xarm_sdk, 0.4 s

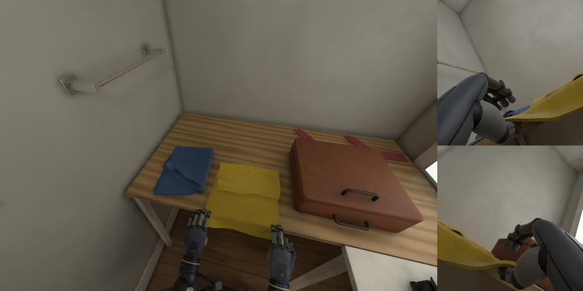R 370 -173 817, 92 -12 -36, 36 -5 93, 30, tips 15 26 124, 24 71 125, 6 71 125, -10 40 66, -21 39 59. L 402 80 815, 93 -12 -36, -36 4 -93, 29, tips 15 -26 124, 21 -70 125, 4 -70 125, -13 -69 122, -28 -72 110. Base. Head 6 43. Camera 132 8 1464, 73 7 -68, 10 -100 0
right.set_servo_cartesian([369.8, -172.6, 817.3, 111.4, 0.1, 82.5])
right.set_gripper_position(267)
right.move_thumb(15.3, 25.5, 123.6)
right.move_index(23.5, 70.9, 124.7)
right.move_middle(6.2, 70.6, 124.7)
right.move_ring(-9.7, 40.2, 65.7)
right.move_little(-21.2, 39.1, 58.9)
left.set_servo_cartesian([402.1, 80.2, 815.2, -111.0, 0.0, -97.2])
left.set_gripper_position(259)
left.move_thumb(15.2, -25.9, 123.6)
left.move_index(21.1, -70.1, 124.9)
left.move_middle(4.3, -70.3, 124.8)
left.move_ring(-12.6, -69.5, 121.7)
left.move_little(-27.5, -71.6, 109.6)
base.move(0.0, 0.0, 0.0)
head.move(5.6, 43.1)

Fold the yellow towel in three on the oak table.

right.set_servo_cartesian([370.0, -172.6, 814.9, 111.4, 0.1, 82.6])
right.set_gripper_position(174)
right.move_thumb(15.3, 30.0, 124.1)
right.move_index(23.6, 63.3, 125.1)
right.move_middle(6.2, 64.1, 125.1)
right.move_ring(-10.7, 40.1, 66.1)
right.move_little(-21.2, 39.2, 59.9)
left.set_servo_cartesian([402.2, 80.2, 812.8, -111.0, 0.0, -97.2])
left.set_gripper_position(177)
left.move_thumb(15.2, -28.9, 124.3)
left.move_index(21.1, -64.1, 124.9)
left.move_middle(4.4, -62.5, 125.2)
left.move_ring(-12.6, -62.2, 121.7)
left.move_little(-27.6, -64.6, 109.7)
base.move(-0.2, 0.0, 0.0)
